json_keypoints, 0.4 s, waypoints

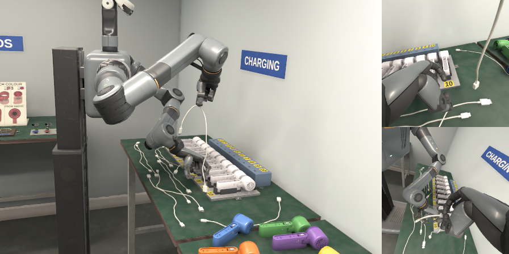R 368 -288 383, -18 2 -98, 32 95 -4, 0, tips 17 38 108, 24 50 109, 6 45 63, -14 43 56. L 392 -219 79, 15 -42 -90, -93 -37 2, 15, tips 17 -24 108, 26 -69 109, 6 -44 75, -13 -41 67. Base. Camera 124 -1480 627, 17 95 -25, 98 -17 5
{"right": {"points": [389.8, -290.3, 501.1, 365.0, -297.4, 383.5, 371.4, -278.5, 382.7], "thumb": [17.3, 38.1, 107.8], "index": [24.2, 49.9, 109.2], "middle": [5.6, 45.2, 63.2], "ring": [-13.5, 42.6, 56.3]}, "left": {"points": [374.4, -169.3, 186.8, 375.8, -225.7, 79.4, 408.8, -212.7, 78.8], "thumb": [17.5, -24.4, 107.6], "index": [26.0, -68.8, 108.6], "middle": [5.6, -43.8, 75.4], "ring": [-13.1, -40.5, 67.1]}, "base": [0.0, 0.0, 0.000]}

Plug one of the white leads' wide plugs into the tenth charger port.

{"right": {"points": [389.7, -289.4, 501.0, 365.1, -293.5, 383.2, 373.9, -275.6, 382.4], "thumb": [20.0, 54.1, 98.6], "index": [23.2, 35.1, 98.2], "middle": [5.6, 45.2, 63.1], "ring": [-13.4, 42.2, 56.3]}, "left": {"points": [385.8, -207.9, 170.5, 385.7, -273.8, 68.7, 419.3, -262.9, 67.7], "thumb": [17.3, -23.2, 107.8], "index": [25.9, -69.0, 108.7], "middle": [5.6, -44.0, 74.8], "ring": [-13.1, -40.2, 67.3]}, "base": [-0.1, 0.0, 0.000]}
